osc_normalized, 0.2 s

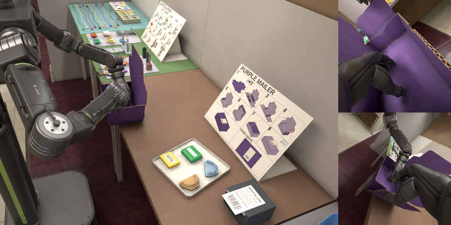R 360 -165 141, 8 23 -97, 22 94 24, 34, tips 13 19 104, 17 64 105, 3 69 105, -10 68 103, -23 70 91. L 434 39 15, 0 -1 -100, -12 99 -1, 63, tips 12 -4 105, 18 -81 106, 3 -80 105, -11 -81 102, -23 -82 89. Base. Camera 164 -1087 807, 35 73 -59, 92 -39 6

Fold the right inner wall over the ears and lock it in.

[-0.010, -0.235, 0.000, -0.029, 0.020, 0.001, 0.38, -0.008, -0.181, 0.034, 0.002, 0.095, 0.010, 0.000, 0.033, 0.002, 0.000, 0.016, 0.000, 0.001, 0.012, 0.000, 0.000, 0.000, 0.000, 0.000, 0.000, 0.000, -0.70, 0.000, 0.000, 0.000, 0.000, 0.000, 0.000, 0.000, 0.000, 0.000, 0.000, 0.000, 0.000, 0.000, 0.000, 0.000, 0.000, 0.000, 0.000]
